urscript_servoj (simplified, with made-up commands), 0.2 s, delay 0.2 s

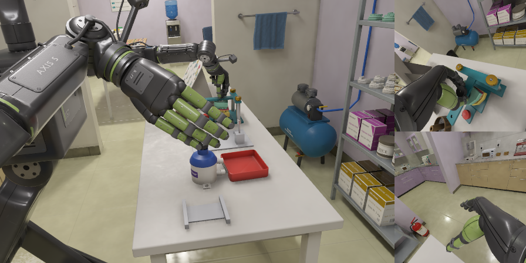R joints 93 80 -62 142 55 -106 141, 418 -344 328, 73 18 -66, 24 -97 0, 96, tips 15 -12 123, 21 106 124, 4 106 125, -13 107 122, -28 104 102. L joints 80 52 -77 79 46 -87 80, 593 428 119, -1 1 -100, -58 -82 0, 24, tips 16 -25 124, 24 -63 125, 7 -66 126, -10 -41 62, -22 -40 56. Torso joints 435. Base. Camera 355 -784 497, 9 91 -41, 99 -13 -6
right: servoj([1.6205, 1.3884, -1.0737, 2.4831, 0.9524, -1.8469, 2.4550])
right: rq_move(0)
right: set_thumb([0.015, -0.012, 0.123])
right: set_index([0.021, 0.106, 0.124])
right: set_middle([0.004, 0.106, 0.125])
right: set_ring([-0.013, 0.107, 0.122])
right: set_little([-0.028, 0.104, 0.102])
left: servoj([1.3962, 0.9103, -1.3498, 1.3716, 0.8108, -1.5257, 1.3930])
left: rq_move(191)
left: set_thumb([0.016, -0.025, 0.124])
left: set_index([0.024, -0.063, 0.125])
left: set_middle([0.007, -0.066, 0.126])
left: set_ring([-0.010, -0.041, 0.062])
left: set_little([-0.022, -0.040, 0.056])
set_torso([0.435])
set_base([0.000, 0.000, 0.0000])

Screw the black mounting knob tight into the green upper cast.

left: servoj([1.3958, 0.9111, -1.3499, 1.3731, 0.8109, -1.5255, 1.3930])
left: rq_move(233)
left: set_thumb([0.009, -0.031, 0.123])
left: set_index([0.028, -0.057, 0.124])
left: set_middle([0.012, -0.064, 0.124])
left: set_ring([-0.010, -0.041, 0.061])
left: set_little([-0.021, -0.040, 0.055])
set_base([0.000, 0.000, 0.0002])
